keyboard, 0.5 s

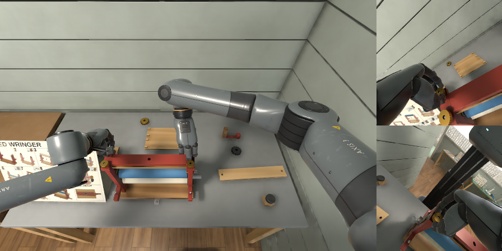R 7 567 351, 1 100 0, 12 0 -99, 20, tips 17 29 123, 25 65 124, 6 65 124, -13 40 66. L -288 562 345, 0 100 1, 11 1 -99, 16, tips 18 -35 122, 25 -66 124, 6 -68 124, -13 -40 61. Base. Head 0 50. Camera 851, 0 77 64, 100 0 0

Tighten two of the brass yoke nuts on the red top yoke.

R> f1 e6 x18 thumb 2 10 -4 index 0 -5 -2 middle 0 -5 -2 ring 0 0 -4 L> a1 s1 e22 x15 thumb 1 -5 -2 index 0 1 0 middle 0 1 -1 ring 0 -1 -3
